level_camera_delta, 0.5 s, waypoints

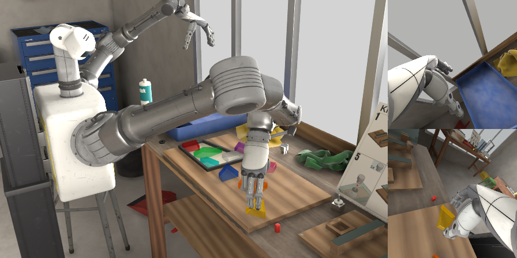R 153 619 965, -1 100 2, -34 1 -94, 69, tips 12 9 134, 26 93 136, 7 93 136, -11 44 71. L 9 356 1744, 0 100 0, -90 0 -44, 104, tips 9 10 133, 25 -112 135, 6 -113 135, -11 -113 131. Camera 688, -2 39 92, 100 4 0

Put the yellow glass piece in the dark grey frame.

R501528501500500500503t500498500i500501500m500501500r500500500 L500500500500500500500
